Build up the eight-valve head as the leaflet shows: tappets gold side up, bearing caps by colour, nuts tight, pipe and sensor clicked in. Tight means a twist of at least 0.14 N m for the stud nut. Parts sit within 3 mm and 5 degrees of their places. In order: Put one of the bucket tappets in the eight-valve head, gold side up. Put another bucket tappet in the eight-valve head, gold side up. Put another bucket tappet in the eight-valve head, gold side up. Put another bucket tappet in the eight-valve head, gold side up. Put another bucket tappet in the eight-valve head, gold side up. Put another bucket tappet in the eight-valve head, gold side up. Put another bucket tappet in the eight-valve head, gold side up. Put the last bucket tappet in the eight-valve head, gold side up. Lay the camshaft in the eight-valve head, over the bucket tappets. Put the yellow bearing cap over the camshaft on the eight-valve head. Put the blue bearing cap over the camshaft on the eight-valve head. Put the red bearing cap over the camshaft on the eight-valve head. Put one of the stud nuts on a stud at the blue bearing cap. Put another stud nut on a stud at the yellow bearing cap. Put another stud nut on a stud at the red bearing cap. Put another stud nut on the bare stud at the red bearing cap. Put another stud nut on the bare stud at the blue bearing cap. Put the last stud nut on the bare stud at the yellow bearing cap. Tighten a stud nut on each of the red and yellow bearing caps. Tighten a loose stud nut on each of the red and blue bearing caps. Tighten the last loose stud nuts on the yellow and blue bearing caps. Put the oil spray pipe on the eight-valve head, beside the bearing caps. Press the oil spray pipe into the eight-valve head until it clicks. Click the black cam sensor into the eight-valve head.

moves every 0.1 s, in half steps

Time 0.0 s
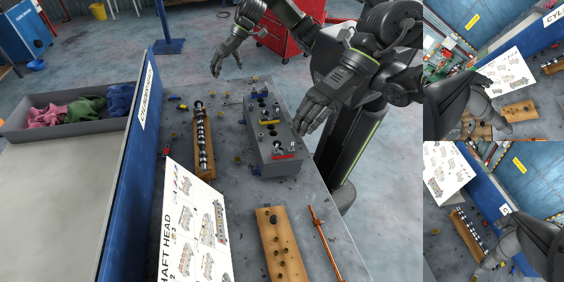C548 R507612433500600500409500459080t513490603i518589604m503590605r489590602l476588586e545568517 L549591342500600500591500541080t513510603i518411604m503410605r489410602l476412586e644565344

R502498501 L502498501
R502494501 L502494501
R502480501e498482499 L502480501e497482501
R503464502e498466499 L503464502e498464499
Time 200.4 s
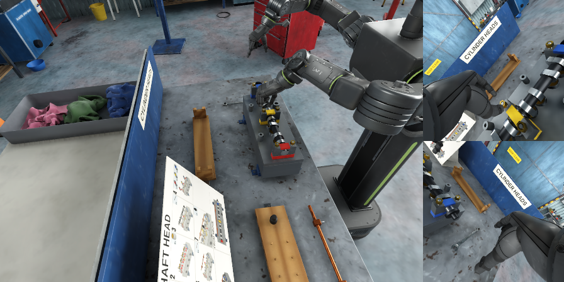C548 R543634503500600500406500465057t513491604i513585605m505536562r492534555l482533550e623605556 L539642420495600501598505483011t513478605i512444605m506464561r492466554l482467549e585588342

R501472498e498472499 L504472498e499472502
R501456498e498454499 L501456498e499456502
R501442498e498444499 L501442498e500446500
R504428498e497436498 L501430498e502438501
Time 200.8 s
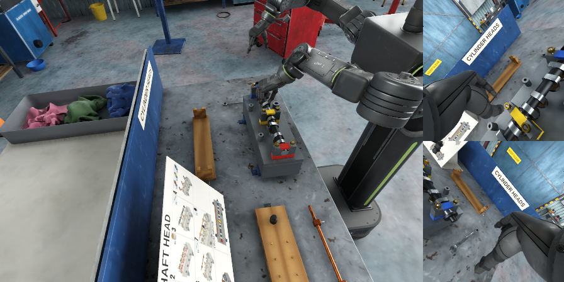C548 R543628503500600500406500465057t513491604i513585605m505536562r492534555l482533550e623599556 L539636420495600501598505483011t513478605i512444605m505464562r492466555l482467550e585582342

R504430498e497438498 L504432498m500499500e502440501
R504438498e498442499 L504440498e500446500
R502444497e498444499 L504444498e500448500
R501448498e498446499 L501448498e499450502
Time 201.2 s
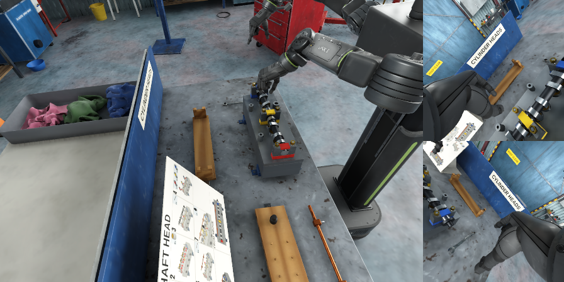C548 R543617503500600500406500465057t513491604i513585605m505536562r492534555l482533550e623589556 L539626420495600501598505483012t513478605i512443605m505463562r492466555l482467550e586572342

R501450498e498448499 L501450498e499452502
R503452499e498450499 L501452498e497454501
R504446498e498448499 L504448498e497450501
R504444498e498444499 L504444498e497446501
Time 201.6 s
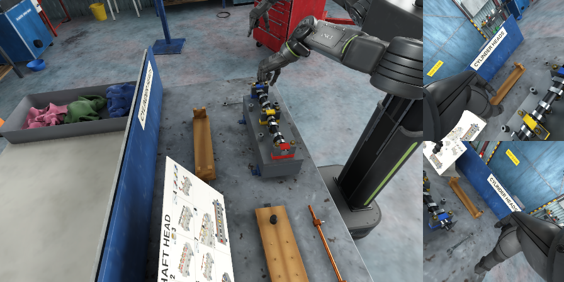C548 R543609503500600500406500465057t513491604i513585605m505536562r492534555l482533550e623581556 L539618420495600501598505483012t513478605i512443605m505463562r492466555l482467550e585564342

R504438498e498438499 L504440498e500442500
R502442497e498442499 L502444497e499444502
R502446497e498442499 L502446497e499446502
R502454497e498446499 L501454498e497450501
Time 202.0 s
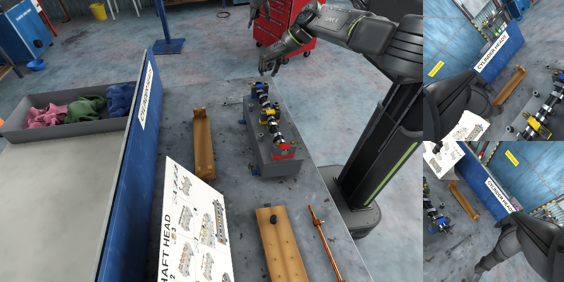C548 R543601503500600500406500465057t513491604i513585605m505536562r492534555l482533550e623572556 L539610420495600501598505483012t513478605i512443605m505463562r492466555l482467550e585555342

R503466499e500456500 L501466498e496460502
R503480499
L504490498
hold
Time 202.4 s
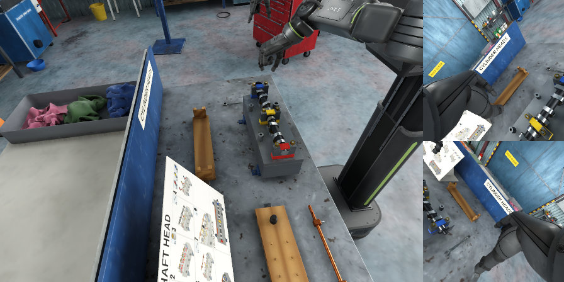C548 R543596503500600500406500465057t513491604i513585605m505536562r492534555l482533550e623567556 L538605420495600501598505483012t513478605i512443605m505463562r492466555l482467550e585550342

hold
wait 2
Lt500502500i500497501
Lt500510502i500488502
Lt500521501i500477501
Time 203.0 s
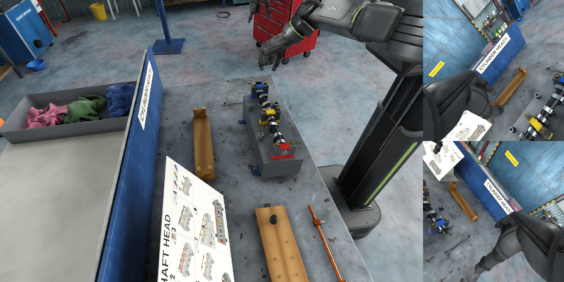C548 R543596503500600500406500465057t513491604i513585605m505536562r492534555l482533550e623567556 L539605420495600501598505483014t513479605i513441606m505463562r492466555l482467550e585550342

Lt500527499i500473498
Lt500523497i500480496
hold
hold
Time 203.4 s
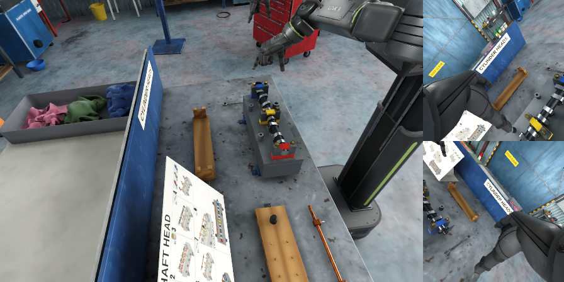C548 R543596503500600500406500465057t513491604i513585605m505536562r492534555l482533550e623567556 L539605420495600501598505483057t512508604i512414605m505463562r492466555l482467550e585550342

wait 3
Ri500503499
Rt500499500
Rt500498500i500504499
hold
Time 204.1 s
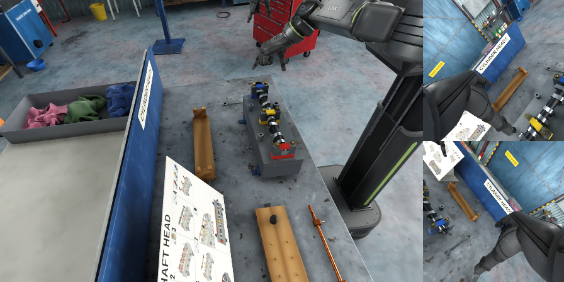C548 R543596503500600500406500465059t513490604i513588604m505536562r492534555l482533550e623567556 L539605420495600501598505483059t512510603i512414605m505463562r492466555l482467550e585550342

hold
hold
hold
R502490489500496500500t499503501i500499500 L504492493t500499500i500502500
R501486477500490500500t500509499i500494501 L507490486500498500500t500494501i500507498
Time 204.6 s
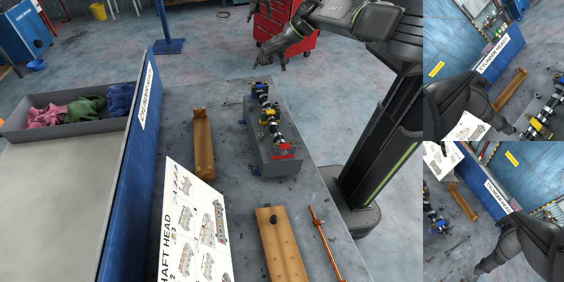C548 R543596503500600500407500464058t513491604i513588604m505536562r492534555l482533550e623567556 L539604419495600501598505483057t512510603i512416605m505463562r492466555l482467550e585549342

R500500447500474500500t500514495i500489497 L514508468500494500500t500491499i500512491
R499524415500456500500t500514488i500485489 L520536448501490498500t500488494i500510489
R497546382500438500500t500511488i500487487 L528568422499486497500t500487488i500509488
R495562360500426500500t501511492i501490491 L536590404499482497500t500489488i501510493
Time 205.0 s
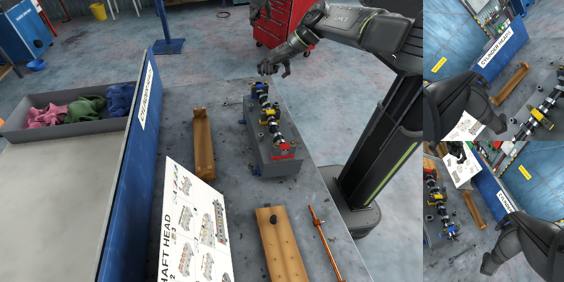C548 R542598492500600501415501447034t513507594i513571595m505536562r492534555l482533550e617562554 L541609413495600501599505487037t513496598i512429595m505463562r492466555l482467550e588552337

R495568345499418502500t501512497i501490497 L541602392501480496500t501489492i502510497e537554431
R495572338497416501500t501509499i501490499 L543608389501480496500t501489496i501509499e544556426
R495576338497416501500i501495500 L544610387501478496500t501490499
R497578339497416501500i501495500 L546610389499478494500t501491500i500505500
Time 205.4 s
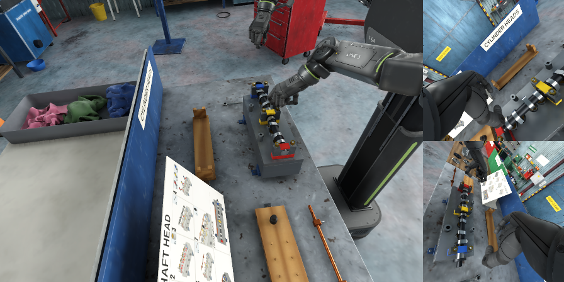C548 R540611465500600501453501412017t514519591i514560592m505536562r492534555l482533550e599555544 L548628393498600501600502500017t514481590i514441591m505463562r492466555l482467550e594561325

R496584341497416501500i500496500 L545606393498480496500t499502500i500501500
R496590344497418501500 L542598401498482496500t500501499i501504498m500500498r500500498l500499499
R496600351496422499500t500502500 L532584423499486497500t500501500i500502500m500500501r499500500l500500501e543544464
R499608357494426501500t500501500e400586368 L524566446499490497500t501497500m500500501r500500501l500500501e529530478
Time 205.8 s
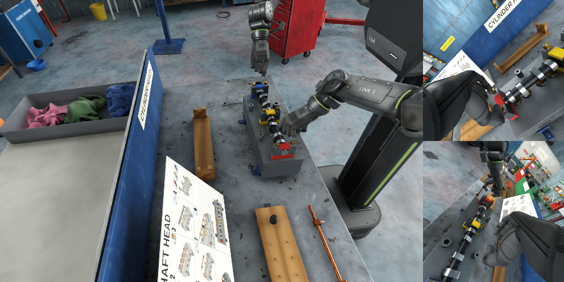C548 R539624443501600502490502400014t514520591i514556592m505536562r492534555l482533550e579561526 L554642379499600500600501509015t514481590i515444590m505463561r492466554l482467549e604571315

R500612367494430501500t500502499i500496499l500500499e417594365 L514542471t501496500l500500501
R499610379496436502500t500501500i500499500l500499500 Lt500498499i500502499
R500596406497450501500t500502499i500498499l501500500 Lt500496499i501505498m500500498r500500498l500500498
R503576435497466501500t501501500i500501500l500500501 L503502499500498500500t500501500i500501500m501500500r499500500l500500499
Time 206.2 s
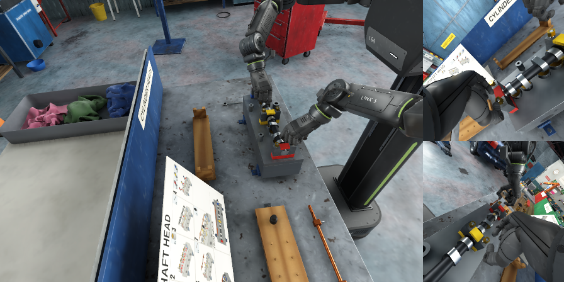C548 R538643422501600500529500404011t514522590i515555591m505536562r492534555l482533550e567575505 L555648375500600500599500511009t514477590i515447590m505463561r492466555l482467549e605573314

R503548463499480502500i500501500 Lt500497500i500502500m500500499r500500499
Lt500500501i499497501m500500501r500500501l500500501
hold
hold
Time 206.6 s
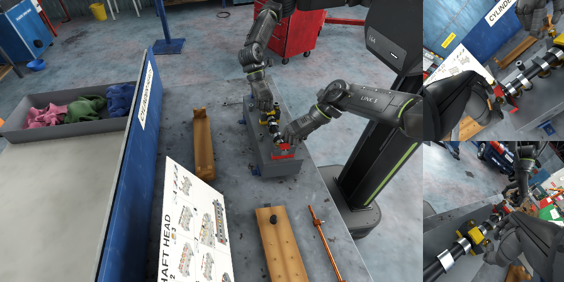C548 R538647419500600500535500406011t515523590i515556591m505536562r492534555l482533551e566581499 L555648375500600500599500512010t514477591i514444591m505463562r492466556l482467550e605573314

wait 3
L502498504
R503498502
L501498506
hold
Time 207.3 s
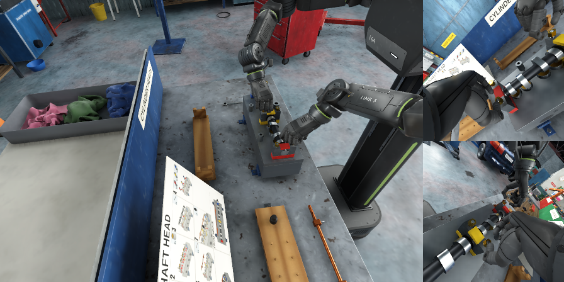C548 R538647419500600500534500406011t515523590i515556591m505536562r492534555l482533551e566581499 L555648376500600500599500512010t514477591i514444591m505463562r492466556l482467550e605573314

hold
hold
R502506504499502502500 L502506501500506500500
R500514507499504502500 L504512501500512500500
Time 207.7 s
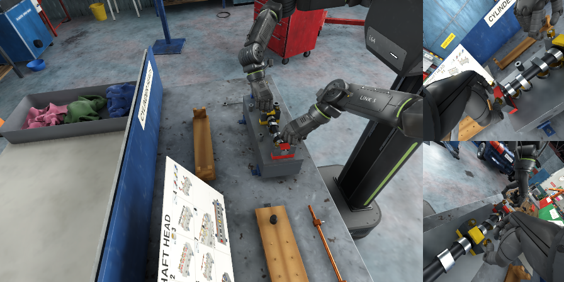C548 R538648419500600500534500406011t515523590i515556591m505536562r492534555l482533551e566581499 L555648376500600500599500510010t514477591i514444591m505463562r492466556l482467550e605573314

R500518507 L503514499
R501516506500504500500t500503500i500497500 L502514501t500497500i500503500
Rt500505500i501495500 L502510501t500495500i500505500
R502506501 L503508502500502500500
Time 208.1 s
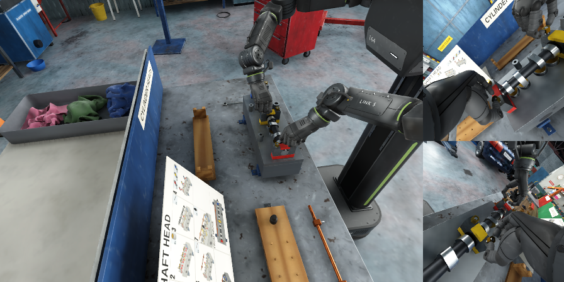C548 R538650419500600500532500405006t515526590i515552592m505536562r492534555l482533551e566582499 L555650376500600500600500507006t514474591i515447592m505463562r492466556l482467550e605574314

R502504501i501496500 Lt500499500i500504500
R502504501500506500500t500499500i499500500 L502502501499508502500t501496497i501505497m500500499r500500499l500500499
R502502501500534500500t500504497i500494497m500500499r500500499l500500499e501480513 L501502503500548500500t502486492i503513492m500500498r500500497l501500498e527502482
R502502501500568500500t502515492i503485491m500500498r500500498l501500498 L501502503500590500500t504478485i505519485m500500497
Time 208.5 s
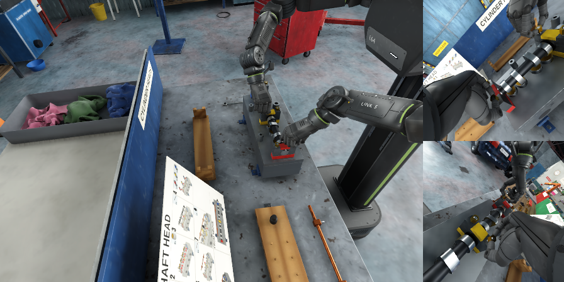C548 R538651419500600500527500404004t515527590i515550591m505536562r492534555l482533550e566582500 L555651376500600500600500499003t515473590i515451590m505463561r492466554l482467549e607575313

R503500502500586500500t503523485i505479483m500500497 L501500503500616500500t504476484i505520484m500500497l501500498
R503498502497590501500t503522486i505480485m500500497r500500498l501500498e496386478 L502500504502622501500t504475484i505522485m500500497r500500498l501500498e521462490
R501498503497582501500t503521488i505481487m500500497r500500498l501500498e497354428 L501500506502610501500t503477485i505521486m500500497r500500498
R503498502497564501500t503519489i504482488m500500497r500500498e502364407 L501500503502586504500t503479487i505520487r500500498l500500498e473438523
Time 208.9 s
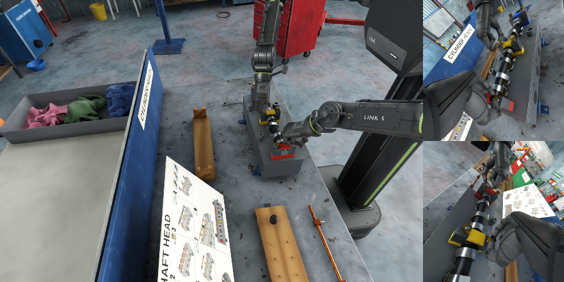C548 R538651419499600501475500403003t515527590i515548591m505536558r492534552l483533548e566566498 L555651376502600499575498434002t512471590i515450591m505463557r492466552l483467547e611569310

R508500503499546497500t502518490i503485490r500500498l500500498 L497498501502564504500t504482489i504517489m500500497r500500498l500500498e467450528
R508500503499536497500t501515492i502488492m500500497r500500498l500500498 L496500499501550506500t505486492i503514492r500500498
R505500503499534497500t501511495i502491495r500500498 L496500502501544503500t503489494i502511494m500500498r500500498l500500498e493514503
R505498503499536502500t501507496i500493496m500500498r500500498l500500498 L498500503501544503500t502491496i502509496m500499498r500499498l500499498
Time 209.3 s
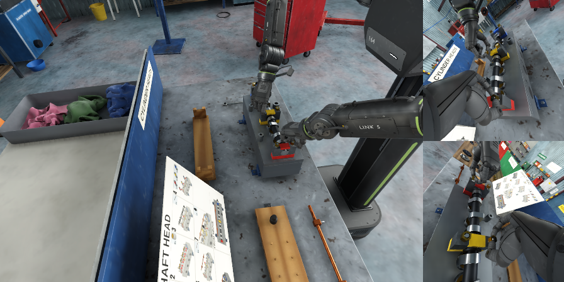C548 R538651420501600500455500411002t513528590i518549592m505537554r492534550l482533545e566560496 L555651376500600500553500415003t516472590i515451591m505463554r492466549l482467544e608563313

R502498501499536502500t503504498i499495497m500501498r500501498 L501498503500544500500t500492496i501507496e508556488
R502498501501546503500t502503499i499496498l500501498 L501500503500560500500i501506497
R501498503502568501500t502502500i501496498m500501500l500501499 L501500503500592500500t499493497r499499499l500499499
R501498503502592501500r500501499l500501500 L502500504500622500500t499492497
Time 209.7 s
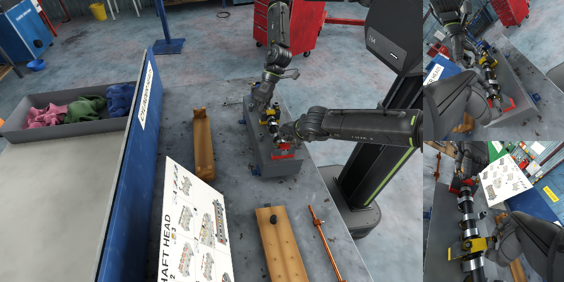C548 R538651420501600501431501427004t514527590i515550592m505538553r492535548l482534544e566569501 L555651376500600498518498402003t516472590i515450591m505462553r492465548l482466543e608572312

R499498504499606502500t502503499i501495497l500501500 L504498505503642499500t500491496i502508496e432542551
R499498504498600503500t500502499i500497498 L504498505506632499500t500495498i501505498
R501498503499574504500t499500500i500499500r500499500l500499500 L504496505506596499500t501500500i500501500
R501498503501524503500t499499500i500501501l500499500e497510486 L504498505504534498500t500502500i499500500r501500500
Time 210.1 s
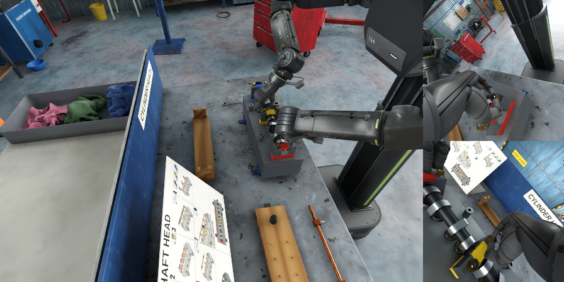C548 R538651420500600500405500469004t514526590i515549592m505538553r492535548l482534544e565577498 L555651377500600500455500411003t516472590i515450591m505462553r491465547l482465543e599578319

R502498501502456501500t500499500i500502501 L502498504501460498500t500503500i499499500
R502500501500402500500t500498500i500503500e508460534 L502498501500404500500t500503500i500498500e549486458
R504500501500374500500t500497500i500504500 L501498498500376500500t500503500i500497500
R504498501498370499500t499496500i499504500r500500501 L501496498502372501500i500497500
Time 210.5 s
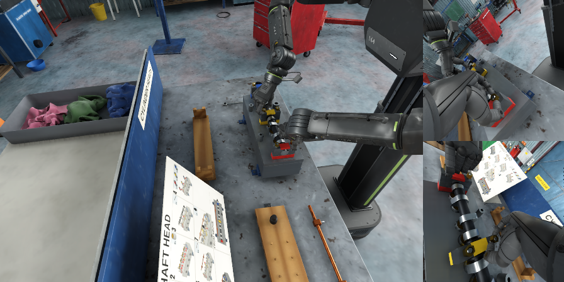C548 R539652420501600502431502428009t514524590i515553592m505538553r492534548l482533544e566573501 L555652376500600498501498400008t516476590i515447591m505462553r492465547l482465543e604576314

R500494500497390501500t500498500i499504500m500499503r500500503l501500501e499408458 L503496499502392501500t499502500i499497500m500501503r499501503l500501501e539460473
R491490499495416504500 L503496502504414501500m500501506l500502504
R487488498494436506500m500499504r500500503l500500501 L502496504504432501500t499501501m500501506l500501504e511466495
R492492497495442504500t500501500m500500505r500500504l500500503e504584541 L504496505503438499500i500499500m500500505r500501505e512484493
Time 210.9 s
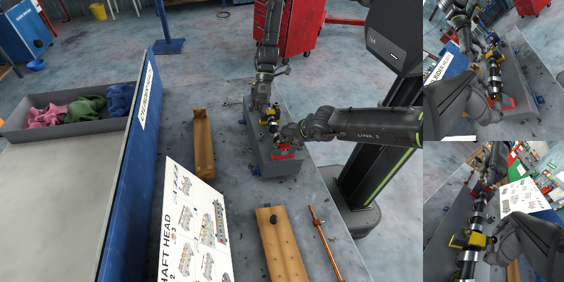C548 R538651419500600501473501404011t514522590i514556592m505537557r492534551l482533545e566563498 L555651376500600499548499412010t515477590i514445591m505464559r491466551l482467546e610570311

R500496500497440501500m500500505e508616549 L504496505502440501500m500500504l500499503e521510487
R504498505497426501500 L506498506500428500500
R504498505497408501500r500500502l500500501 L503498502500410500500l500500501
R503498502498388499500t501503500i501495499m500500501l500500503 L501496498501388503500t499496500i500504500m500500501r500500501l501501502e526582491
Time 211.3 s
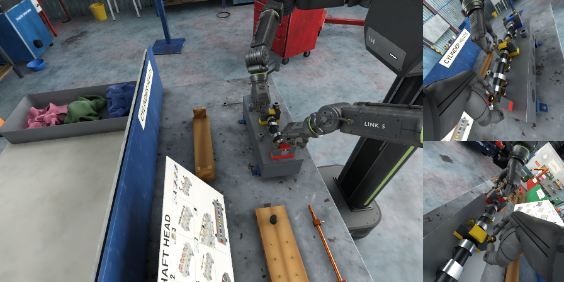C548 R538651420499600501515501401011t514523590i514556592m505537561r492534555l482533548e567581503 L556652376503600499579497439011t515477591i514444591m505464562r492467554l482466548e613573309

R506498499498370499500t501504500 L498496496501370506500t500495500i501505500
R507498497497370498500i500495500 L496494495500368507500
R507498497497400498500t500503500i500497500 L495494497502396508500i500501500e464540524
R504498501497438498500e495506436 L497494501501436506500
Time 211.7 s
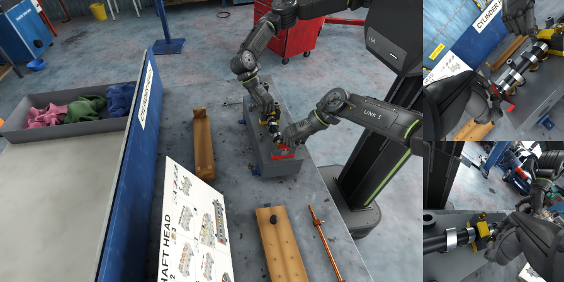C548 R538651419500600500571499429004t515527590i515551592m505536562r492534555l482533550e565589490 L555651376501600500600499499005t515473591i515448592m505464562r492467555l482467550e612585310

R505498503500476500500t500498500 L499496502501476503500t500496497i501507497m500500499
R503498502502512501500t501509495i502489494m500500499r500500499l500500499 L501496503499512502500t501485490i503516490m500500498r500500498l500500498
R502498504502560501500t502518489i504482487m500500497r500500497l500500498e505486557 L501498503498560499500t503476483i505522483m500500497
R501498503501600503500t503522486i505480485l501500498 L502498504498602499500t503478485i504519486m500500497r500500497l501500498
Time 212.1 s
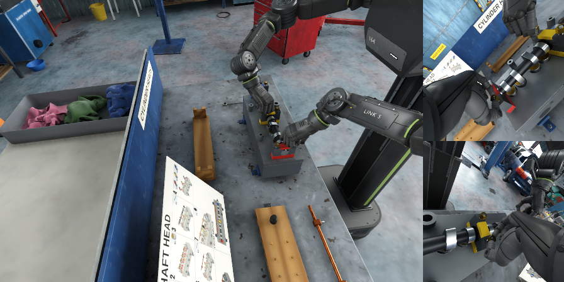C548 R538651419500600500563500422003t515527590i515549591m505537560r492534554l482533549e565588489 L555651376501600500599499488003t514473590i516451590m505464560r492467554l482467548e612584310

R501498506499622502500i505480485m500500497l501500498e512464594 L502498504500622500500t503480488i503517489m500500497l501500498
R501498506497626501500t502521488i504481487m500500497r500500498l501500498 L502498504502626501500t503483490i503516491m500500497r500500498
R502498504497612501500t502518490i504483489r500500498 L501498503503612502500t503484490i503516491r500500498l500500498e483442503
R502498504496596499500t501514492i503485492m500500497r500500498l500500498 L499498502502594504500t503488493i503513493m500500497r500500498l500500498
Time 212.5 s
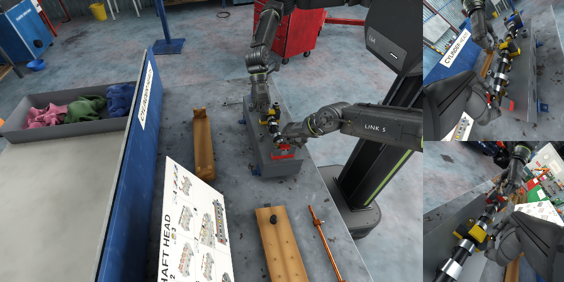C548 R538651419499600502501502400002t516528590i515549591m505537557r492534551l483533546e567580503 L555651376502600499570498429002t513472590i515450591m505464557r492467551l482467546e615576308

R503498502496582499500t500511494i502488494r499500498l500500498e496404485 L499498502502578504500t503491495i502510495r500500498e478486512
R505500503497574498500t500508496i502492496m500500498r499500498e495420475 L499498502502572504500t503494497i502507497m500500498r500500498l500500498
R509502504499578497500t499505497i500495497m500500498r500500498l500500498e501478498 L499498502501580503500t502497498i501505498m500499498r500499498l500499498e480532516
R509500504499592497500t499503498i499496498m500501498r500501498e504542522 L501498503502594501500i500504498
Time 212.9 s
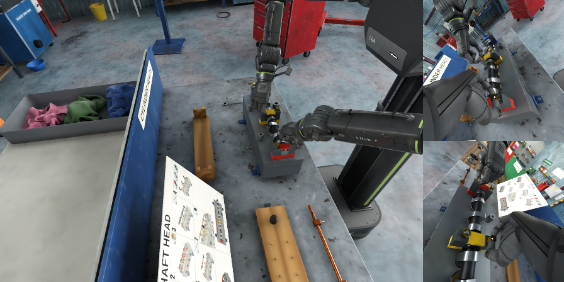C548 R538651420500600501464501407003t515528590i516549592m505537554r492534549l482533545e566568501 L555651376501600499540499408002t515472590i516450591m505463554r492467549l482467544e612575310

R505498503499610502500t500502499i499496498m500501499r500501499l500501499e504576522 L501498506502610501500e473532518
R499496504497628505500t501503499i501493497 L503496507503626499500t500495498i501507497r500499499l500499500
R498494503497634508500r500501500e495566468 L506496506503632499500i501506497e417516563
R498492503497608505500t500501499i500498499r500501500 L504496505503606499500t500498499i500502499e428502558
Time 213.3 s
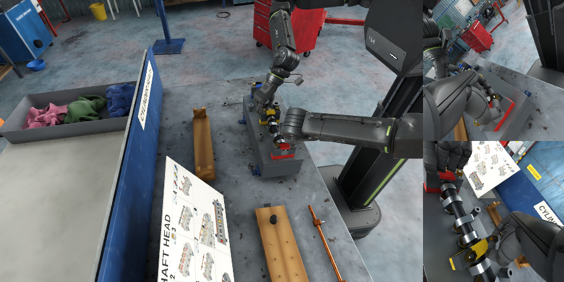C548 R539652420501600501416502446003t514528589i515550592m505538553r492535548l482534544e567580502 L555651376500600499476499403003t515472590i515450591m505463553r492466548l482465543e603581316

Rt500499500i500501500r500499500l500499500 L502496504503560499500t501500500i500499500r500501501l500501500
R501494503498490503500t500499500i500503500r500499500 L503496502500486500500t501501500i500498500
R502496501501424503500t500499500i500503500e507474533 L502498501500422500500t500502500i500498500
R502498501502384501500t500498500i500503500 L503498499499384502500t500503500i500497500
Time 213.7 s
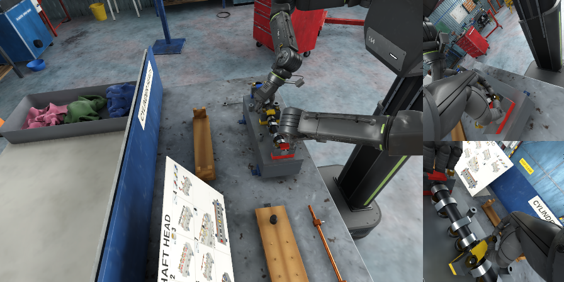C548 R538651420500600500410500456006t514526590i515552592m505538553r492534548l482533544e567581502 L555651377500600500468500405005t516474590i515448591m505463553r492467549l482466543e601580317

R503500499500370500500t499497500i499504500 L501498498500372500500t500504500i500497500e567476451
R502496501498378499500t500498500m500499502r500500502l501500501 L500496500502380501500t499503500i499497500m500500502r500500501l500500501
R496492499494398501500m500499504l501499502e497444483 L500496500503396502500t499501500m500500505r500500502l501500503
R489490498493414503500m500499506r500500504l500499504e501510503 L502496501503412502500t499500500r500499504
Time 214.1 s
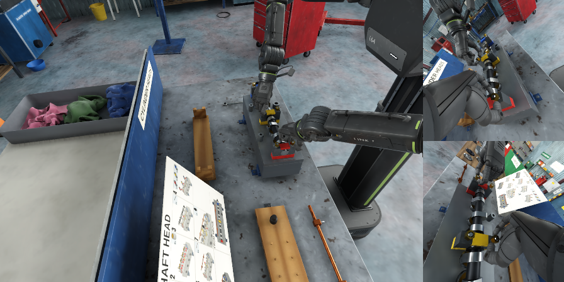C548 R539652420501600502464502407010t514524590i514556592m505536556r492534550l482533545e567570502 L555652376501600498539498408010t515477590i514445591m505463556r492467550l482467545e611576310

R492492497493422503500m500500505e507576519 L504496505503420502500m500500505r500500503l500501504e524496485
R498496499494414501500t500499501m500500504l500500502e509610516 L504496508504414501500m500501504e532530485
R503498502496398499500m500500503r500500502l501500501 L506496506502400501500m500501504r500500502l500500503e533558486
R506498502497384501500t501503501i501496500r500500503l501500503 L502496501501384503500t500497500i501503500r499500503
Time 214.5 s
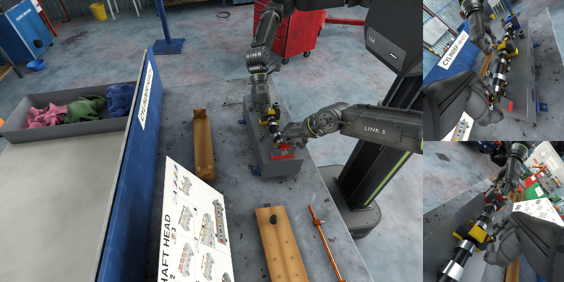C548 R538651420500600501512501401010t514523591i514556592m505536561r492534553l482532548e567582504 L556652377503600499578497437010t515477590i514444591m505464562r492466553l482467549e616578308

R506498499496368499500t501505500i501494500 L498494496499368504500t500495500i501505500
R507498497497366498500e485532389 L496494495501364506500
R506496499497394498500 L497494498502392508500i500503500
R506496499498434499500t500503498i501494497l500501499e491494431 L497494501500432507500i499500500
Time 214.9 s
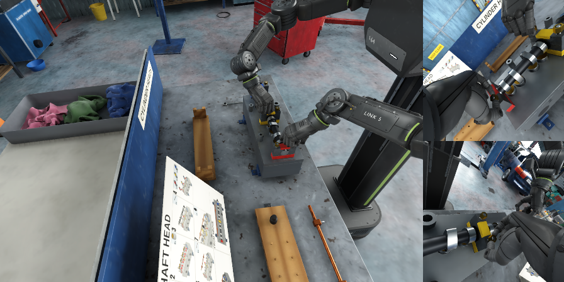C548 R538651419501600499570499429004t515527591i515551592m505536562r492534555l482532550e566590490 L555651376501600500600499498004t515473591i515449592m505464562r491467555l482467550e614587310

R504496501499472502500t501514492i503484490m500500498r500500498l500500498 L499496502499472504500t500497498i501506497
R503498502502508501500t503523484i505478482m500500497 L501496503499508502500t501486492i503515491m500500498r500499498l500500498
R502498504502556501500t503522486i505480484r500500497l501500498 L501498503500556500500t503477484i505522484m500500497r500500497e524476482
R501498506502598501500t502520487i504481486m500500497l501500498 L502498504499598497500t503478485i504518486l501500498
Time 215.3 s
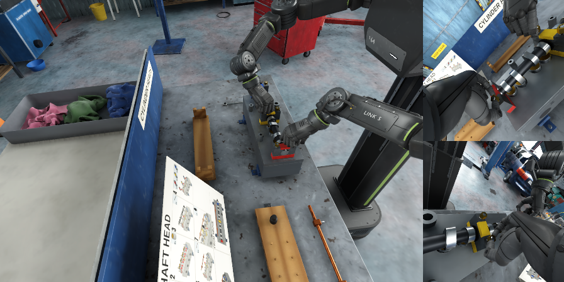C548 R538651419500600500564500423002t516528590i515549591m505536559r492534553l483533548e565588489 L555651376501600500599499489003t514473590i516451590m505464560r491466553l482467548e613587310

R501498506500620500500t501517490i504483489r500500498 L502498504500620500500t503480489i503516490m500500497r500500498l501499498
R501498506499626502500t501513492i503486492m500500497r500500498l500500498 L502498504502626501500t503483491i503515492m500500497r500500498e507444490
R502498504497618501500t500510495i502489495r500500498l500500498 L502498504503616502500t503485491i503514492r500500498l500500498
R504498505497606501500t499507496i501492496m500500497r500500498 L499498502502604504500t503488493i502512494m500500497r500500498l500500498
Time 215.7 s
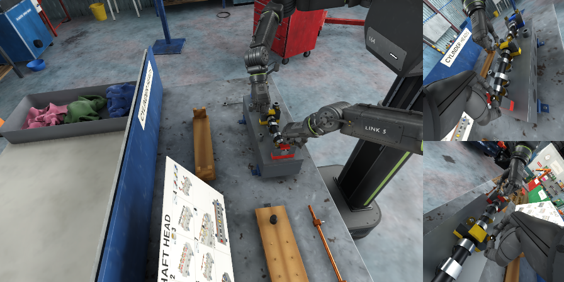C548 R537651419499600502509502400002t516528590i515549591m505536556r492534551l483533546e567582503 L555651376502600499576498435002t513472591i515450591m506464557r491466551l482466546e616579308

R504498505496596499500t499505498i501494498r500500498l500500498 L499498502502594504500t503492495i502509495r500500498
R507498504496592499500t499503499i501496499r500501498e502464508 L499498502501592503500t503495497i500507497m500500497r500499498l500500498e469498518
R509498504496596499500t499502499i501497499m500501499l500501499 L502498504502598501500t503497499i497505498r500499498
R506498502497606501500t499501499m500501501r499501500e503540509 L501496506502606501500m500499498l500499498e449520533
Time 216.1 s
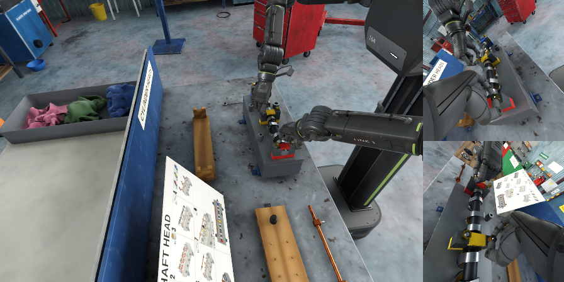C548 R538652420501600502451502413003t514528590i515551593m505537554r492535548l482533544e567575505 L555651376500600498526498403002t515472590i515450592m506464554r492466548l482466544e611577310

R503498502496620502500i500496498m500500502r499500501l500501501 L503496507503620499500t501496498i501506497r500499499
R499494502498634503500i500495498m500500503r500500502e493556467 L504496505503634499500m500499499r500499499e421520560
R501494503497616505500t501504499i501493497m500500501r500500501 L504496505506614499500t500496498
R501494503497576505500t502506498i502491496m500501499r500501499l500501499 L504496505504574498500i501507497r500499499
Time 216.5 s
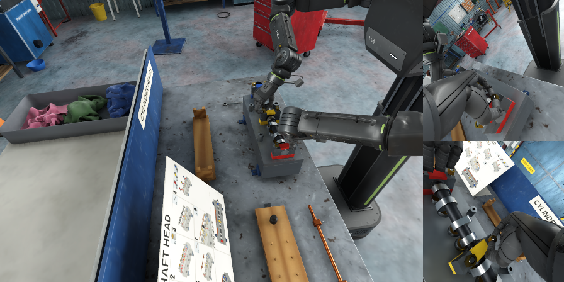C548 R538652420501600500408501460004t514527590i515549592m505537556r492535550l482534545e567583502 L555651377500600500461500408003t516472590i515450591m506462552r492465547l482465543e601581317

R502494501498538503500m500500498 Lt500494497i501508496
Rt501506498i501493497m500500498r500501498
Rt500505498i500495497m500500498 L503498502500504500500t500496498i501505497
Rt500504498i500496497m500500499 Lt500498499i501503499m500500501r500500501l500500501
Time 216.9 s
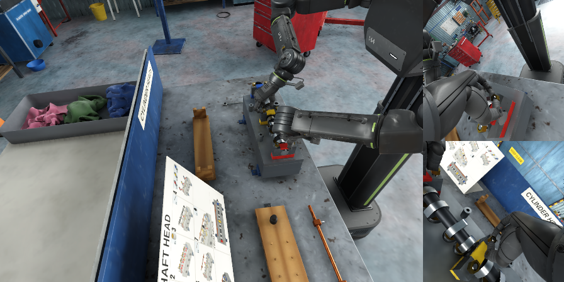C548 R538651420499600500405499470004t514526591i515549593m505537554r492536548l482535544e567585500 L555651377500600500453500412003t515473590i515451591m506462552r492464547l482465543e599581319

R503498502t501503499i501497498m500500501r500500501l500500501 Li500502499m500500502r500500502
R503498502500502500500t501502499i501498498 L502498501500502500500t500499499r500500501
R503498502500506500500t500501500i500499500m500500501r500499500l501500500 L502498501500506500500t500499500i500501500m500500499r500500499
R503500502500500500500t500499500i499500500m500500499r500500499l500500499 L502500501500500500500t500501500i500499500l500500499
